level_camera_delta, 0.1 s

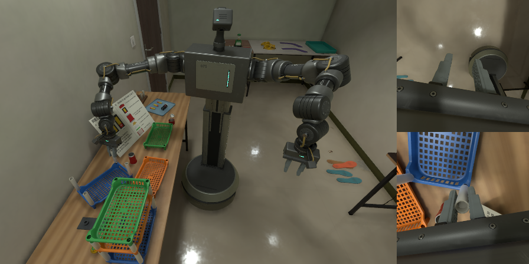R -487 823 763, -6 98 -20, -96 0 27, 18. L 378 607 483, 1 100 0, -93 1 38, 36. Base. Camera 943, 1 65 76, 100 -1 0

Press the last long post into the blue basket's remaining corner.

R500509500500500499482 L500500500500500500500 B500500500
